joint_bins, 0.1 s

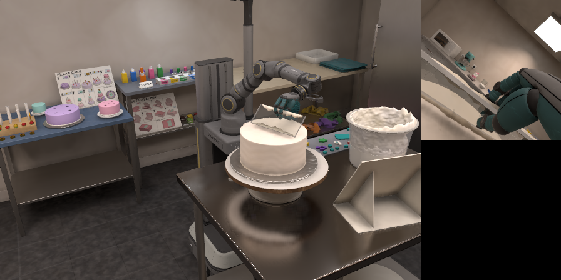R joints -31 38 -30 60 -58 83 96, 589 -77 323, 16 -60 -78, 11 -78 62, 0, tips 8 26 105, 18 37 99, 3 40 101. Torso joints 564. Base. Camera 1791 -907 895, -83 37 -42, 42 90 -4

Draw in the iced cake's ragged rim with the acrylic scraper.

117 111 132 146 124 118 126 0 128 128 128 128 128 128 128 128 128 128 128 128 128
